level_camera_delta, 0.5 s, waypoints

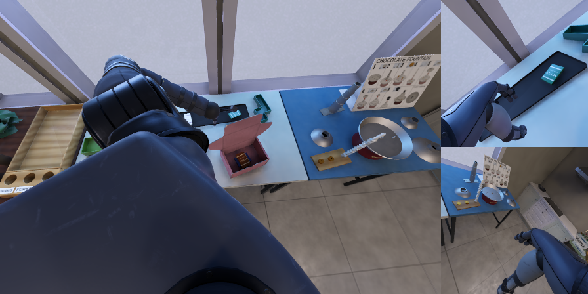R 525 382 -222, 0 100 0, 81 0 59, 96, tips 15 -12 123, 21 106 124, 4 106 125, -13 107 122, -28 104 102. L -36 702 515, 0 100 -1, 13 -1 -99, 59, tips 15 -10 124, 24 -84 125, 6 -84 125, -10 -40 66, -21 -39 60. Base. Head 54 64. Camera 806, 0 90 44, 100 0 0

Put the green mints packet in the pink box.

R500500500 L632543603500461500501t500500500i500500500m500500500r500500500l500500500 B500500500
